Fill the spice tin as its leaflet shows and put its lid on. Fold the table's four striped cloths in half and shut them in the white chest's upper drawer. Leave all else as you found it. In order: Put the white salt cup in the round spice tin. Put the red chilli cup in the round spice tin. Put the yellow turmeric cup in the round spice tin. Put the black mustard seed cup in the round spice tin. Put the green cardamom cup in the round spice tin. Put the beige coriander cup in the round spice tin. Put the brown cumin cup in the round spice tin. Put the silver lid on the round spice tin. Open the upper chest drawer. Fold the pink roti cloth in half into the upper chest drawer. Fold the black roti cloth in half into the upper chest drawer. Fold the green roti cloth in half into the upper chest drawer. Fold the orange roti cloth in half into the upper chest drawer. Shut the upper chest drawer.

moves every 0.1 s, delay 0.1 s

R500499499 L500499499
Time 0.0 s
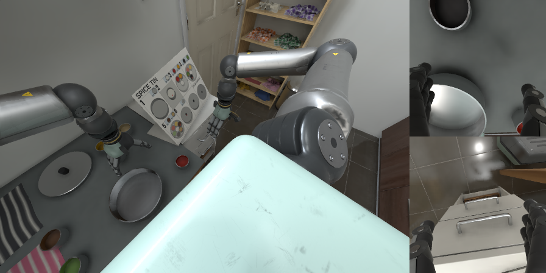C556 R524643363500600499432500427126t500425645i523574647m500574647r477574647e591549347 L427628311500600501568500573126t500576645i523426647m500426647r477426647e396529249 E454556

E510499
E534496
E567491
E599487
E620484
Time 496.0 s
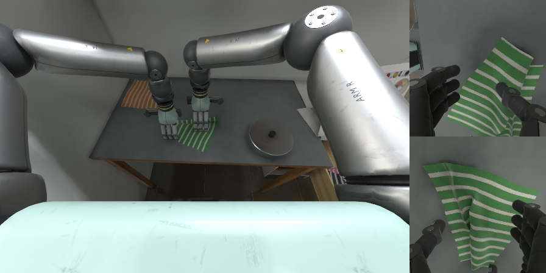C558 R497632353500599489501489401102t500440645i523560647m500560647r477560647e554532321 L465633340500600491500509600053t500536645i523466646m500465647r477466646e407531313 E500558

R500504496 L501504493499500500500
R500504496499500500500 L501504493
R501505495498501501500 L502504493
R501505495 L502504493
R500505496499500500500 L501505494499500500500
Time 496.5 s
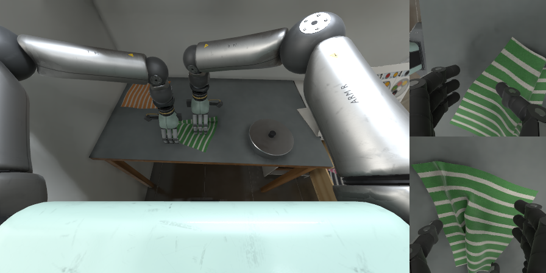C558 R497635351500599485500485401105t500438645i523560647m500560647r477560647e554534322 L466636336500600490500510600053t500536645i523466646m500465647r477466646e406533313 E500558

R500506497 L501506496
R500507498 L501506498
R501508499 L501507499
R501508499 L501507499
R501508499 L501507499
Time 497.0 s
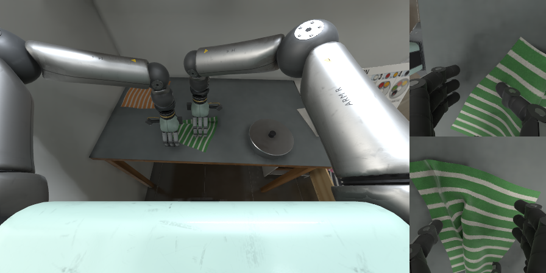C558 R497640351500599485500485401105t500438645i523560647m500560647r477560647e553537322 L466640335500599489500511599053t500536645i523466646m500465647r477466646e407535314 E500558

R501507499 L501506499
R501505499 L500504499
L500502499
R501500499
R501500499
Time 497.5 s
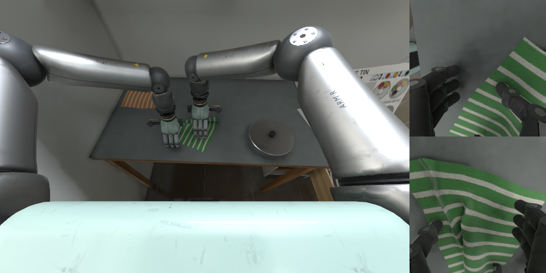C558 R497642351500599485500485401105t500438645i523560647m500560647r477560647e553538323 L466642335501599490500510599053t500536645i523466646m500465647r477466646e407536314 E500558

hold
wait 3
R501500499 L501501498t500501500
R501501499
L501501496
L501501495
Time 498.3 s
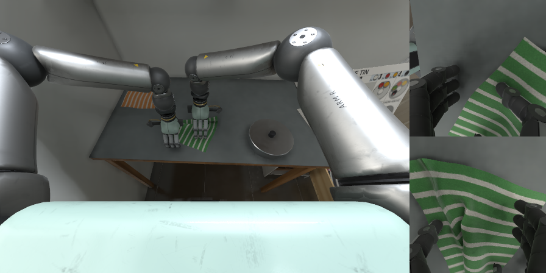C558 R497643351500599485500485401105t500438645i523560647m500560647r477560647e553539323 L466643335500600490500510600055t500537645i523466646m500465647r477466646e407537314 E500558

R501501499499500500500 L501501494
L502501493
L502501493t500497500
Rt500499500 L502501493
L502501493t500495500
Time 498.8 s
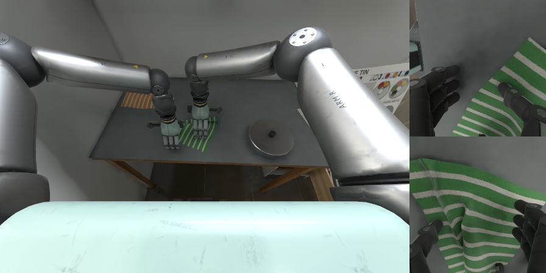C558 R497643351500599485500485401105t500438645i523560647m500560647r477560647e553539323 L466643333501600490500510600056t500539645i523466646m500465647r477466646e406537314 E500558

L501501492
L501501492t500494500
L501501492
Rt500499500 L502501493t500494500
L502501493
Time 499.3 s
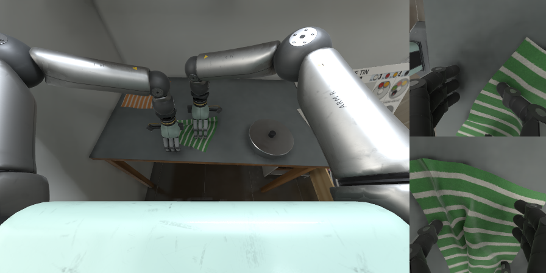C558 R497643351500599485500485401105t500438645i523560647m500560647r477560647e553539323 L467643330501600491500509600054t500537645i523466646m500465647r477466646e406537314 E500558

L501501492
L501501492
L501501492
Rt500498500 L501501493
L501501493
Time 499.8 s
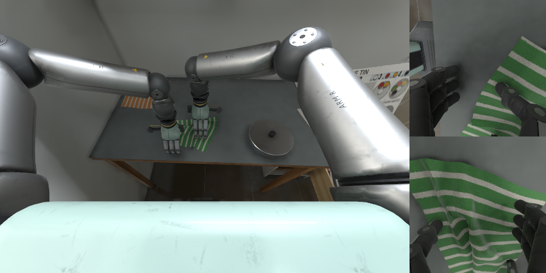C558 R497643351500599485500485401105t500438645i523560647m500560647r477560647e553539323 L467643328501600490500510600053t500535645i523466646m500465647r477466646e405537314 E500558

L502501493e503498501
L502501493t500497500
R501501499t500498499 L502501492
L501501493
L501501493
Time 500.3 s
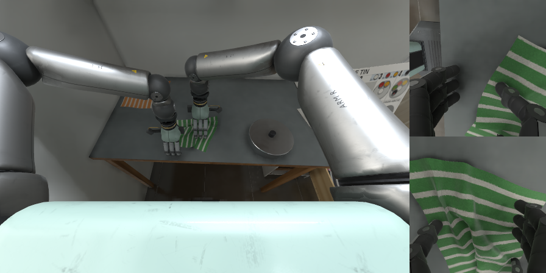C558 R497642351500599485500485401105t500438645i523560647m500560647r477560647e553538323 L468642325501600490500510600053t500536645i523466646m500465647r477466646e406536314 E500558

L501501492t500498500
L502501492
L502501493
L502501493t500497499
L502501492
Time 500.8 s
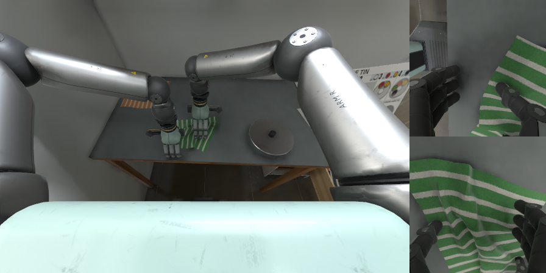C558 R497642351500599485500485401105t500437644i523560647m500560647r477560647e553538323 L468642322500600490499510600053t500536645i523466646m500465647r477466646e405536314 E500558

L502501492t500497499
L501501494
L501500496
Lt500498500
Rt500498501 L501500497
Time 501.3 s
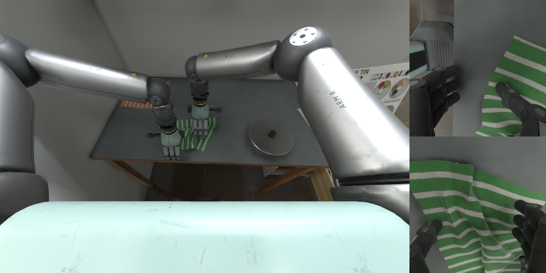C558 R497642351500599485500485401105t500437644i523560647m500560647r477560647e553538323 L469642321501599490500510599052t500535644i523466646m500465647r477466646e405536314 E500558

hold
Lt500499500
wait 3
Rt500498499 L501501497
L501501495
L501500493t500499501
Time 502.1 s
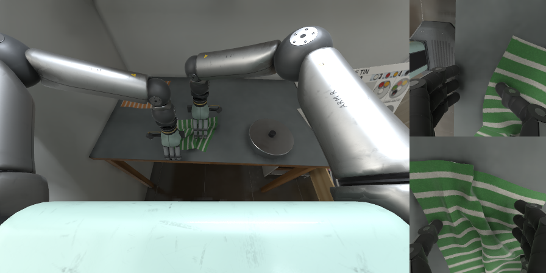C558 R497642351500599485500485401105t500438645i523560647m500560647r477560647e553538323 L469642320500599490500510599054t500536645i523466646m500465647r477466646e405536314 E500558

Rt500498499 L500501493
L500501493
L500501492t500497500
L500501492t500496500
L500501493t500495499
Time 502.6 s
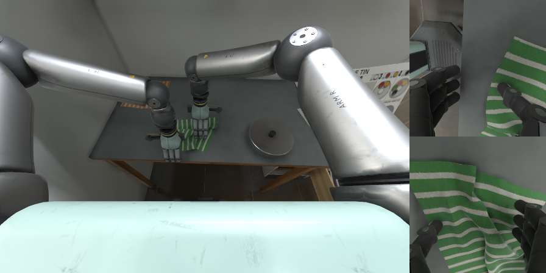C558 R497642351500599485500485401105t500438645i523560647m500560647r477560647e553538323 L469642317501600490500510600056t500539645i523466646m500465647r477466646e405536313 E500558

L500501493
L501501492t500494499
L501501493
L500501493
L500501493
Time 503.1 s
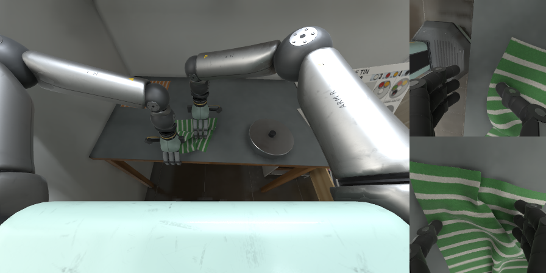C558 R497642351500599485500485401105t500438645i523560647m500560647r477560647e553538323 L469642314501599490500510599053t500536645i523466646m500465647r477466646e404537313 E500558

L500501493
L500500493t500497500
L500500493
Rt500498500 L501501493t500498500
L501500494t500501500
